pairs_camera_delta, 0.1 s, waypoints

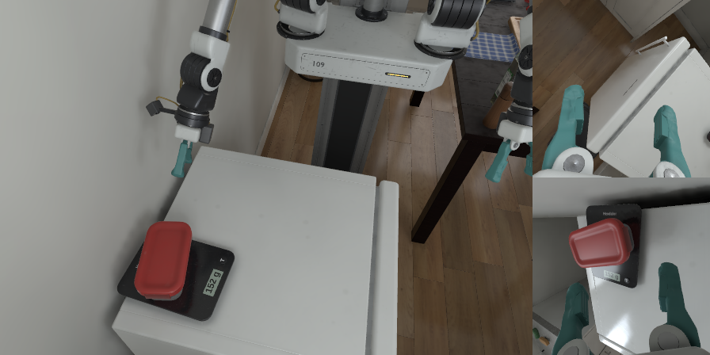R -175 -28 799, -27 90 35, 0 -36 93, 72. L 433 -10 667, -1 91 42, -96 11 -27, 72. Camera 798, 1 -65 -76

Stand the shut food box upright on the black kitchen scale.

done
